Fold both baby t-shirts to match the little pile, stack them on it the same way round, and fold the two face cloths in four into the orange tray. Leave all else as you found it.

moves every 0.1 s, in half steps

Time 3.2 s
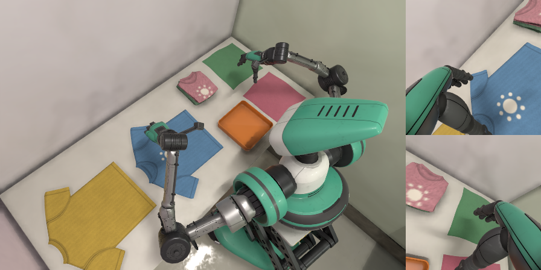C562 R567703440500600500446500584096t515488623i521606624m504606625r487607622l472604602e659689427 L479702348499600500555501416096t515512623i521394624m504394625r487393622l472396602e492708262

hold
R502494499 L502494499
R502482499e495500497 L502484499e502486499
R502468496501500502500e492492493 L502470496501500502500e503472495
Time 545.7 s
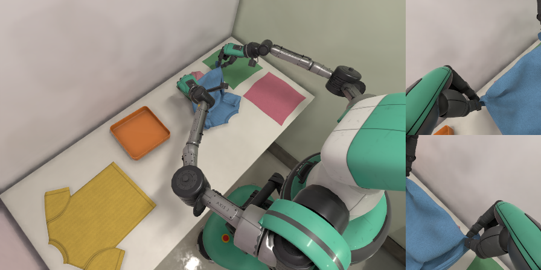C562 R536708452466594503413467536000t515537625i517551625m506545563r490543556l478542551e647664401 L501708416492594533548533419000t514460626i517448626m507455563r490457556l478458551e504665296

hold
R501498499
R501498496 L501498496 B501499500
R504500493 L503498491 B503498500
R504500490 L503500489 B505497500
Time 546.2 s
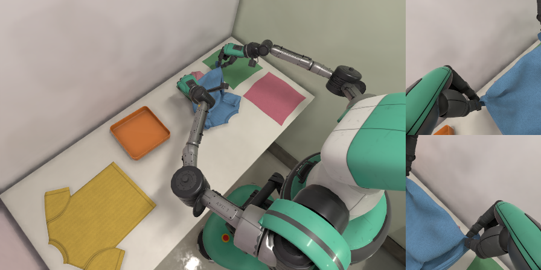C562 R537708452466594503413467536000t515537625i517551625m506545563r490543556l478542551e647664402 L501708416492594534548533419000t514460626i517448626m507455563r490457556l478458551e503665296

R504502484 L505502486 B507497500
R504500479 L505502480 B509496500
R505500474 L507500476 B511495500
R508498474 L507498473 B513493500
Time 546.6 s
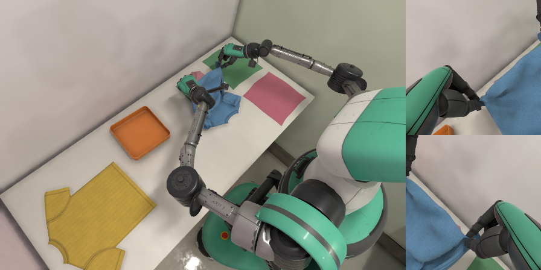C562 R536708452466594503413467537000t515537625i517551625m506545563r490543556l478542551e649664405 L501708416492594534548533419000t514460626i517448626m507455563r490457556l478458551e500666296

R508500472 L509498473e484498479 B514493500
R509500473 L509500470 B514492500
R508500469499498499500 L508502469 B514493500
R509498467 L509500467 B515492500
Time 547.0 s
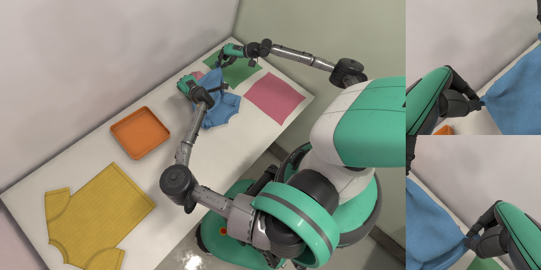C562 R537708453466594503413467536000t515537625i517551625m506545563r490543556l478542551e652663410 L501708416492594534548533419000t514460626i517448626m507455563r490457556l478458551e495666297

R509500467e518486498 L511498469 B515493500
R508500472 L509500470 B514493500
R507498473 L507500473 B512494500
R507500473 L508500474 B511494500
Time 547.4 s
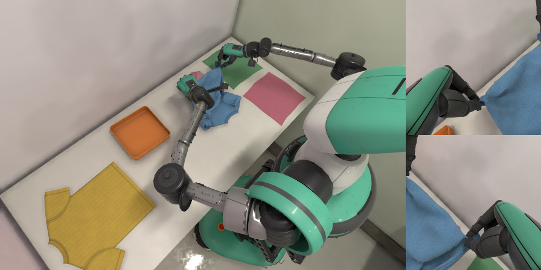C562 R536708453466594503413468536000t515537625i517551625m506545563r490543556l478542551e654660416 L500708416492594534548533419000t514460626i517448626m507455563r490457556l478458551e491667298

R507498476 L507498479 B510494500
R507498481 L507500481 B508495500
R505500489 L503500489 B506497500
R503500491 L503500491 B504498500
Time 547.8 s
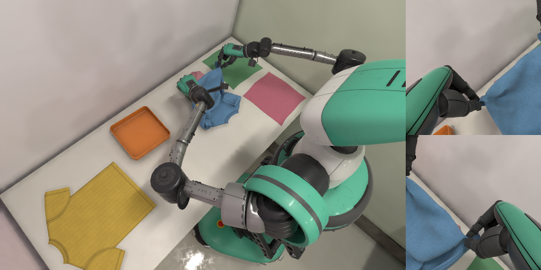C562 R537708453466594502413468536000t515537625i517551625m506545563r490543556l478542551e655660419 L501708416492594533548533419000t514460626i517448626m507455563r490457556l478458551e489668298

hold
hold
hold
L501498499
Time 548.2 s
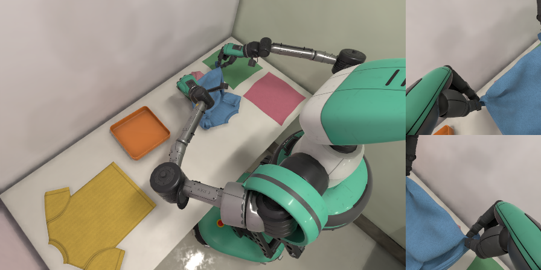C562 R537708453466594503413468536000t515537625i517551625m506545563r490543556l478542551e655660419 L501708416492594534548533419000t514460626i517448626m507455563r490457556l478458551e489668299

hold
hold
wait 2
R497502503 L497502503
R493506507 L493506507
